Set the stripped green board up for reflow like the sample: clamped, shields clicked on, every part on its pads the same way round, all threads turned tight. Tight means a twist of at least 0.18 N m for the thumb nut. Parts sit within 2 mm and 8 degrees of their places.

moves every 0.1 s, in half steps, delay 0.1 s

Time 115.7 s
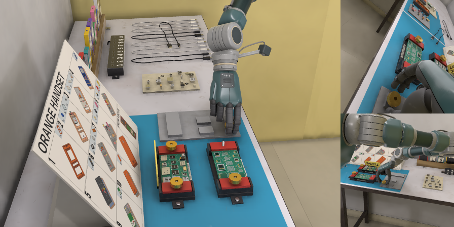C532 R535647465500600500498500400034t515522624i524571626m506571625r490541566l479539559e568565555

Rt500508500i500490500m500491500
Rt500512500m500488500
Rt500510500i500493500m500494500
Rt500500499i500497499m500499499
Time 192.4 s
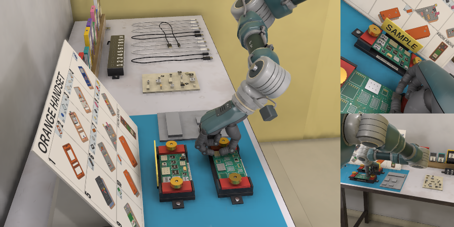C532 R523649436500600500400500497003t518533606i518558608m507543570r490541562l479540556e554591520

Rt500498500i500502500
hold
Rt500499500i500503500m500500502r500500501l500500501
Rt500501500m500500503r500500502l500500502
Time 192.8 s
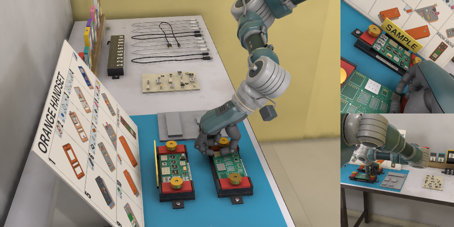C532 R523649436500600499400499497005t518532607i518560608m507543570r490541562l479540556e554591520

R503494499m500500503r500499503
R503492499m499500502r500500502
Rm499500502r500500502l500499501
hold
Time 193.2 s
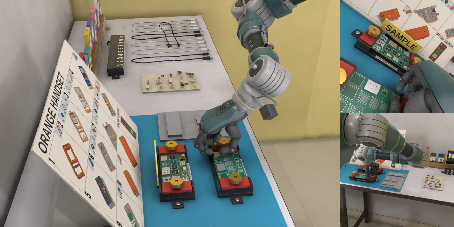C532 R524648436500600499400499497005t518532607i518562608m507543573r490540565l479540558e554591520

hold
Rt499505500i500494500l501500501
hold
Rt500504500
Ri501494499
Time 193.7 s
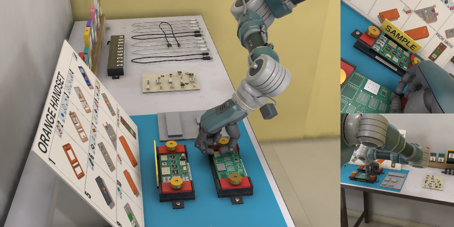C532 R523648436500600500400500497000t517536607i518558609m506543574r490541566l479539559e554591520

Ri501494499
Rt500501500
Rt500502500
Rt500504500
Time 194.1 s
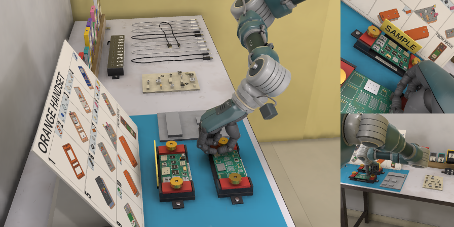C532 R523648436500600500400500497000t518538607i519552608m506543574r490541566l479539559e554591520

R503502499t500505500
R504508500t500501499
R504514500t500502498i500496498m500500499r500500499l500500499
R503514499m500500497r500500497l500500497
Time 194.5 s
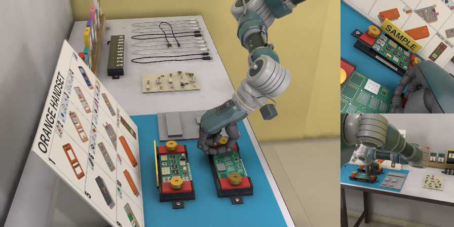C532 R524649436500600499400499497000t517540607i519552608m506543574r490541566l479539559e554591520

R504518500t501505497i501494497
R504520500t501508496i501492496m500500497r500500497
R504522500m500500497r500500497l501501498
R505520498503500499500m500500497l501501498
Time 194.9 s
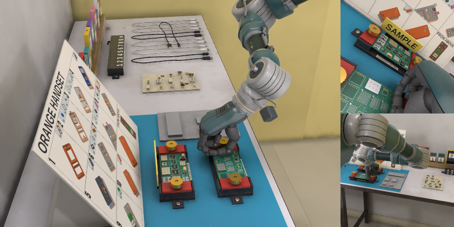C532 R523650436499600499400499498000t517540605i520551606m506543571r490541563l479539557e555592520

Ri498495499m500500497r500500497l501501498
Ri497496499m500500497l500500498
Rm501500497r500501497l500500498
R506518502t502507498r500500498
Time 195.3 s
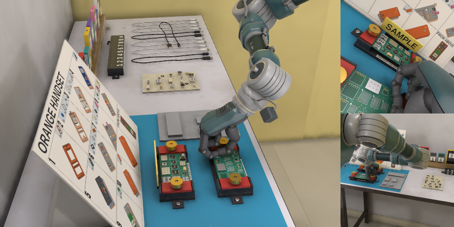C532 R523650436498600499400498498000t516540604i522549605m506543567r490541560l479541554e555592520

R504506506t503504499i500499500m500500501r500500501l500500501
R503492508t503498501i499506501m500500502r500499504l500500503
R502480505t502494502i498510502m499500507l500499503e491484505
R504470501t501493501i499509501
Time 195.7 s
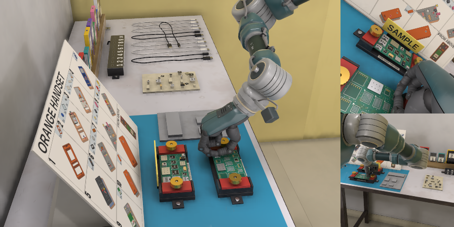C532 R524649436499600500400499497000t517540605i519551606m507543567r490540560l478540554e555592520

R503476497t500495501r500500502l501498503
Ri500502500m500500502r500500502
Rm500500502r500500502l500500502
Rr500500502l500500501
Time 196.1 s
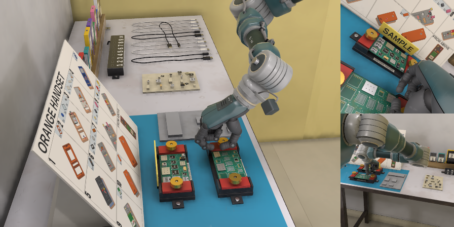C532 R524645436499600500400499498003t517534606i518560608m506543573r490540563l479538558e553590520

Rl500501501
Rr500500502
hold
R503500497
hold
hold
R503500499
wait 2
R503476499
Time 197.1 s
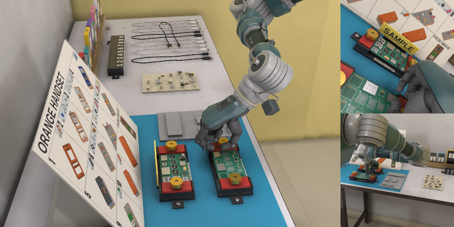C532 R524645436499600500400499498004t517533606i518560608m506543574r490540566l479539559e553590520

R502452505t500497500i499503500
R500440539500498496500t500492501i499509500
R496450580501496492500t499487500i498514500e516450584
R491468619501494487500t498484503i498516502e541442618
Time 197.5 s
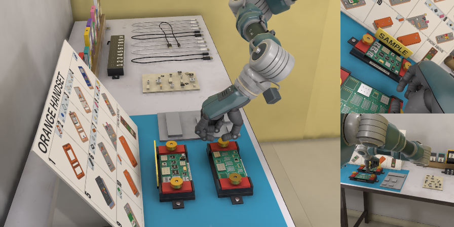C532 R524638438500600500400500497008t517530607i518564608m506543574r490540566l479539559e553587523

R493486637501492487500t497485509i498517511e564440627
R492498643501492486500t498485515i499514517e580440624
R492500643501490486500t500486514e586438609
R491500643501492486500t502491508e589438596
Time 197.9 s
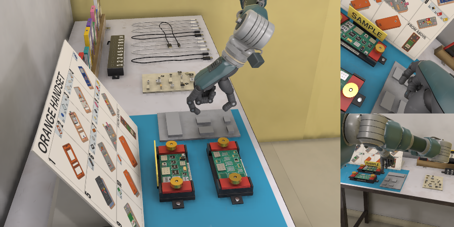C532 R523634465509600501401509492039t515511616i515586619m506543574r490540566l479539559e564575547

R492498643501492486500i500503501e589436580
R492498643503492486500t501499501
R492500643503492486500t499500500
R491500643503492486500
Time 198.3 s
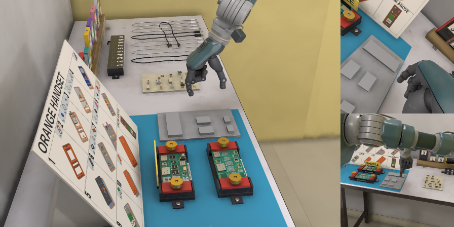C532 R521634494519598503403519487050t517502625i515591625m506543574r490540566l479539559e581563563

R491498643503492486500
R492498643503492486500
R493500642503492486500
R493504631503492488500
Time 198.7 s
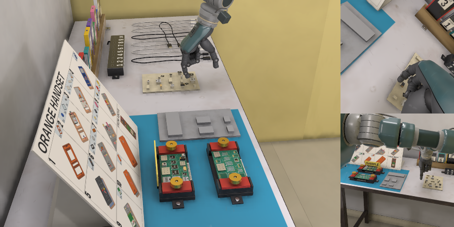C532 R519634523529596505406529482050t515502624i515592625m506543574r490540566l479539559e594556570

R495508614503492488500
R498520581503494493500
R499530545504496495500
R500524515
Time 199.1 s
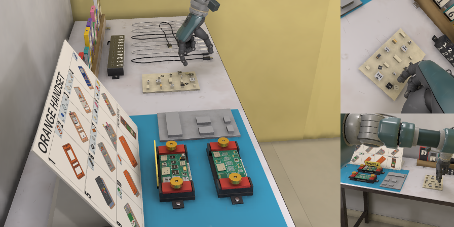C532 R518636547536593508410536478050t515502624i515592625m506543574r490540566l479539559e597554571

R501508503
hold
hold
hold
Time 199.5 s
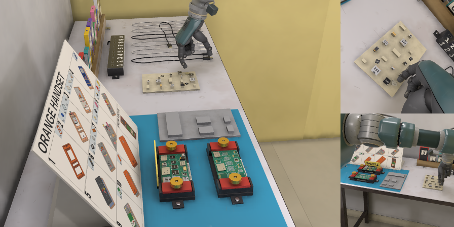C532 R518639549536593509410538478050t515502624i515592625m506543574r490540566l479539559e596555571

R501512498
R501526496
R503530497
R503524499
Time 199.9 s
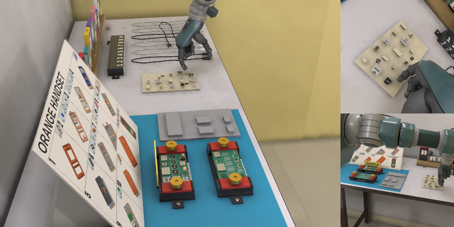C532 R518642549536593509410538478050t515502624i515592625m506543574r490540566l479539559e595556570

hold
hold
R503498497
hold
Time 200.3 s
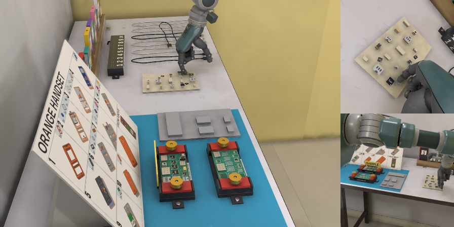C532 R518645549536593509410538478050t515502624i515592625m506543574r490540566l479539559e594557570

hold
R506500500
R512498503
R516498504
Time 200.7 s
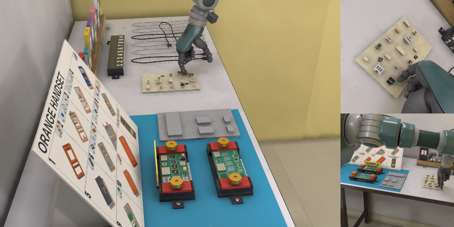C532 R518645549536593509410538478050t515502624i515592625m506543574r490540566l479539559e595557570

R516498504
R514500503
R513498501
R507488499
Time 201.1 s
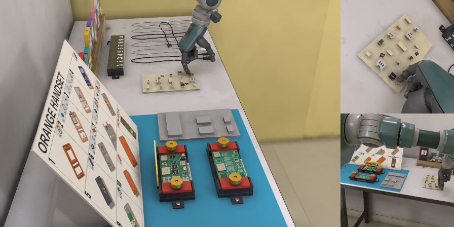C532 R521645550536593509410538478050t515502624i515592625m506543574r490540566l479539559e597556571

R503476499
R499466497
R501466498
R501476496
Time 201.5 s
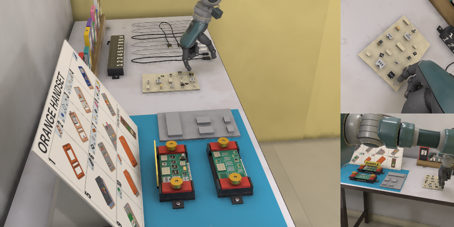C532 R521642550536593509410537478050t515502624i515592625m506543574r490540566l479539559e598554571

hold
hold
hold
R500500500498512506500t500503497i500493492
R496502500497526512500t500509491i500487484
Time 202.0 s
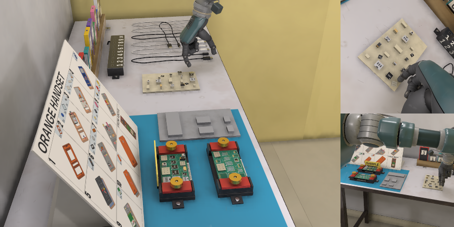C532 R521639550536593509410538478050t515502624i515592625m506543574r490540566l479539559e599554572

R493508501499542519500t501513483i501488484
R489516500499554523500i501490490
R486520497502562529500t501510491i502490497
R486522497503566529500t500510497i501490500
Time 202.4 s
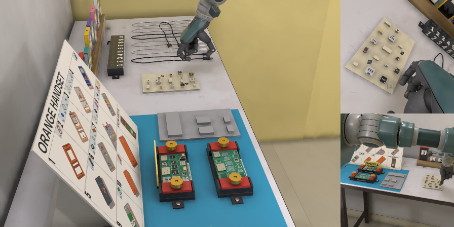C532 R519641550527596500404527502030t517515610i516577608m506543574r490540566l479539559e602553572

R487520495506566528500t501510499i501495500
R487520495509562525500i500497500
R489518496509550521500t499498499i500498498r500500499
R491516496509538516500t499496500i500497500e473518492
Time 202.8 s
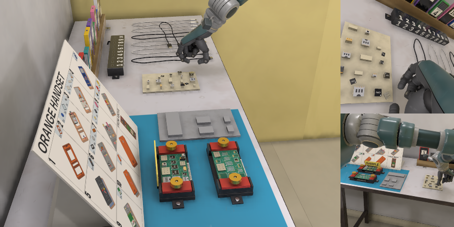C532 R515645550507600497411508544015t517526607i517568608m506543574r490540566l479539559e601555572

R496510499505522509500t500501500
hold
Rt501504500
Rt500501499i500498499
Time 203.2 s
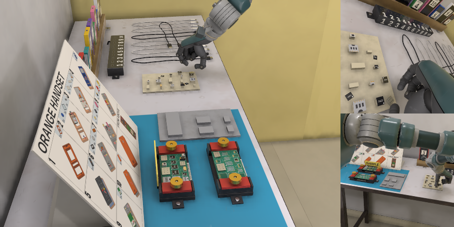C532 R513648550500600500420500559014t517526607i517566608m506543574r490540566l479539559e597557571

Rt500500499i500499500
Rt500501499i500498499
Rt501504499i501496498m500501498r500501499l500500499
Rt500507498i501493497m500500497r500500497l500500497
Rt500501501i500502501m500500501r500500501l500500501
Rm500500502
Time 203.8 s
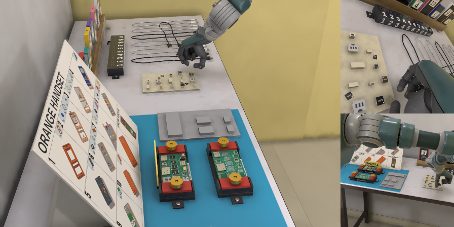C532 R513648550500600500420500559007t518530605i518561606m506543572r490540564l479539558e597557571

Rl500500502
hold
Rt500499500
R503504499
R503516499
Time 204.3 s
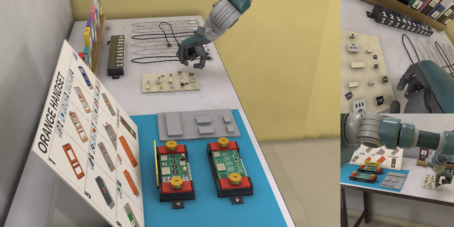C532 R513648550500600500420500559010t517529606i518565608m506543574r490540566l478539560e597557571

R504528500
R502528501
R502522501
R503512499500498500500
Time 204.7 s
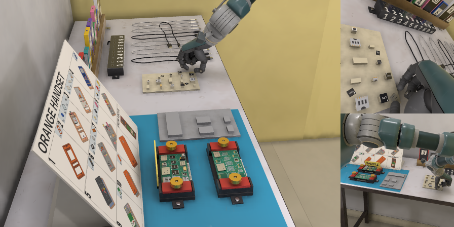C532 R514652550500600500419500559011t517529606i518565608m506543574r490540566l478539560e596559570

hold
hold
hold
Rt500504500i500496500
Rt500505500i500495500
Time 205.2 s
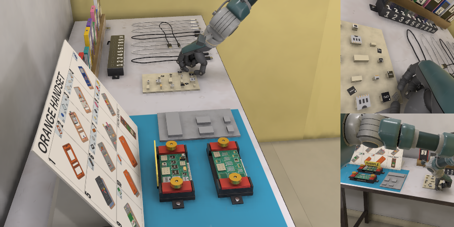C532 R514654550500600500419500559011t517529606i518566608m506543574r490540566l478539560e595560570

Ri500495500
Ri500495500
Ri500495500
Rt500501500i501495500
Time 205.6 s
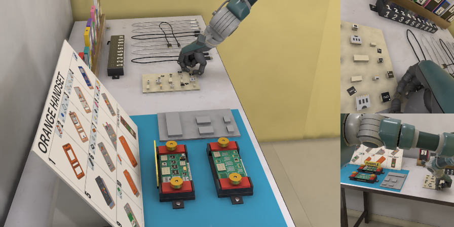C532 R514654550500600500419500559003t517534606i518560608m506543574r490540566l478539560e595560570

Rt500502500i500499500
Rt500500499i500498499r500500499
Rt500501498i500497498m500500497r500500497l501500497
Rt501501498
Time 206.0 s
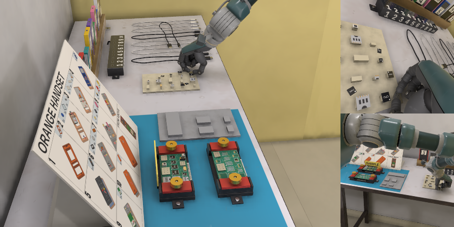C532 R514654550500600500419500559003t517534606i518559608m506543574r490540566l478539559e595560570

R503498499t501503499m500500497r500500497
R503492499m500500497r500500497l500500498
R503484499m500500497l500500498
R501480498m500500497r500501498l500501498
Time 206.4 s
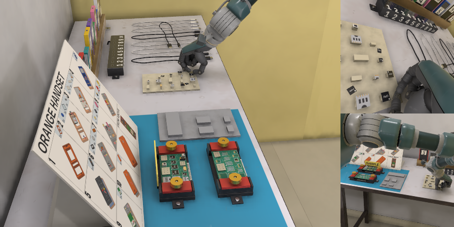C532 R514653550500600500419500559002t518534606i518558607m506543570r491540562l479539556e596560570

R501482498
hold
Ri501497499m500501499r499501498l500501499
hold
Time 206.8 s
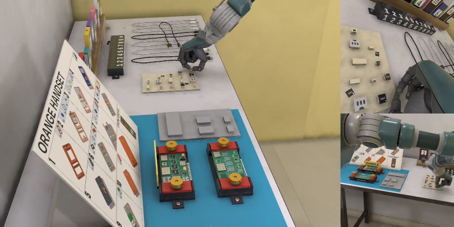C532 R514651550500600500419500559002t518534606i518559607m506543567r491541560l479540554e597559570

hold
R503474499
R503450493501498503500t500502499i500497499
R508434464501480503500m500500501r500500501l501499501
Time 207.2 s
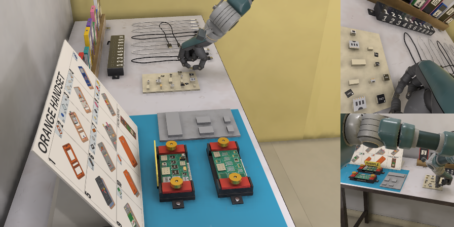C532 R514648550500600500419500559003t518534606i519558608m506544566r490541559l478541554e597558571

R514442428500460500500i500498499
R519462392501440498500t500501499m500499502r500500502
R524484370500426500500l500500501
R525498357500418500500t500501500
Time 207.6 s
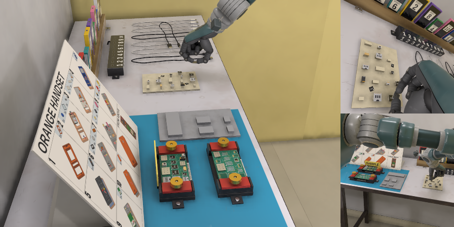C532 R517638535500600500405500532002t518534606i518558608m506544568r490541561l479540555e601554572

R525500355500418500500m500500501r500500501
R525500355500418500500
R527500356500418500500l501499501e457518485
R526500358500418500500m500500501e444520478
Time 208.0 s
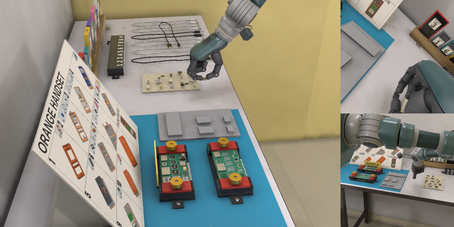C532 R521638506500600500403500475002t518534606i518558608m506543569r490541562l478540555e597557571

R525500357499418502500e434522472
R525500355500418500500e422524463
R525498355500418500500
R525498357500418500500
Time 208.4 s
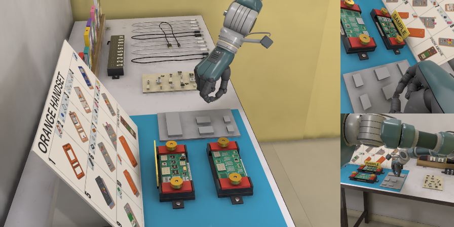C532 R526638477500600500432500427002t518534606i518558608m506543570r490541562l479540556e583562565

R526500358500418500500
R526500358500418500500
R526502360500420500500e399510397
R523512371500428500500
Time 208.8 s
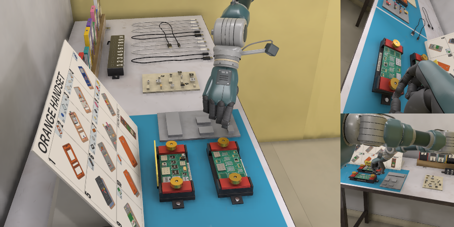C532 R531639449500600500483500402002t518534606i518558608m506543570r490541562l479540556e563566549

R521526392500438500500
R517540431498460499500
R508544469497482501500
R502530494
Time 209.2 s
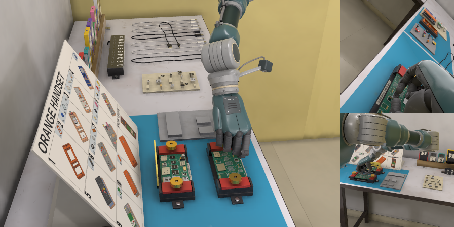C532 R534645430501600500519500402002t518534606i518558608m506543570r490541562l479540556e549571529

hold
hold
hold
R503508499
R503514499500498500500
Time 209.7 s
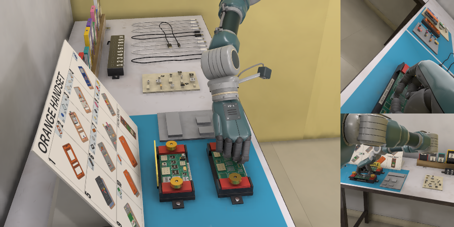C532 R534647430500600499520499402002t518534606i518558608m506543570r490541562l479540556e549574528

R503512499
R501504498
hold
hold
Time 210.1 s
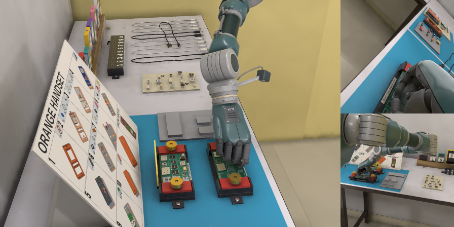C532 R534649430500600499521499402002t518534606i518558608m506543570r490541562l479540556e549575528

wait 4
R500498500
hold
hold
hold
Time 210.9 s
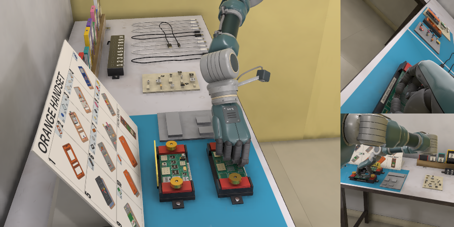C532 R534649430500600499520499402002t518534606i518559608m506543570r490541562l479540556e549575528

R502500501
hold
R502502501
hold
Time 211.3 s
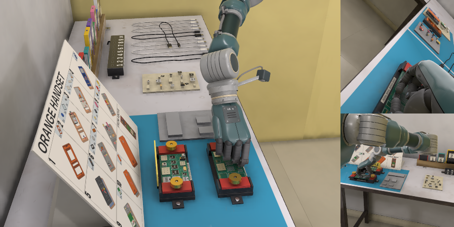C532 R534649430500600499520499402002t518534606i518559608m506543570r490541562l479540556e549575528

hold
hold
Ri500499500
Ri500499500
Rt500499500i500501500
